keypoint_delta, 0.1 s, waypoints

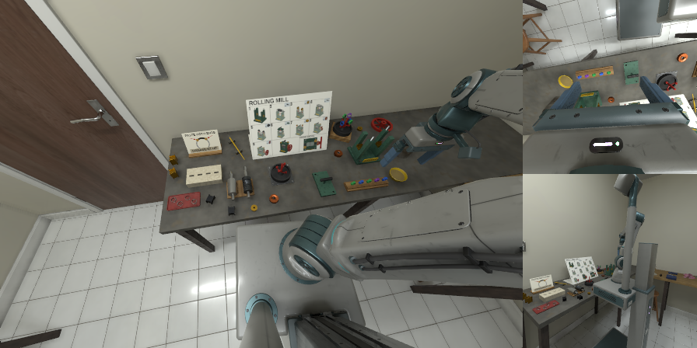R 431 426 313, 0 100 0, -100 0 -8, 110. Base. Camera 1565, 0 85 53, 100 0 0

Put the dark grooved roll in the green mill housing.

R500500499500500500500500500 B511500520
